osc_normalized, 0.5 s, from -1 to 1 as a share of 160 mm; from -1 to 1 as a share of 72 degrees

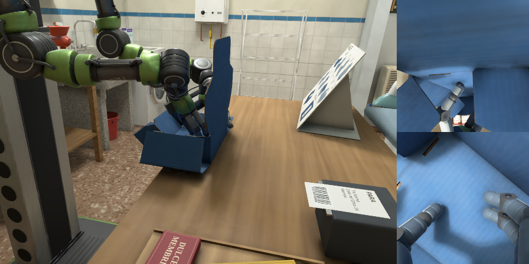R 516 -8 883, 35 25 -90, 68 -73 6, 52, tips 0 -35 146, 12 34 147, -12 33 147. L 510 94 873, -7 -72 -69, 97 -20 11, 126, tips 0 95 132, 12 -93 134, -12 -93 134. Base. Camera 715 -779 1206, -23 90 -37, 97 25 3

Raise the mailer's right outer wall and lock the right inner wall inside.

[0.001, 0.002, -0.001, 0.000, 0.000, 0.000, 0.15, 0.000, 0.000, 0.000, 0.000, 0.000, 0.000, 0.000, 0.000, 0.000, 0.009, -0.085, -0.008, -0.002, -0.003, 0.057, -1.00, 0.000, 0.035, -0.022, 0.000, 0.031, 0.024, 0.000, 0.070, 0.043, 0.000, 0.001, 0.001]
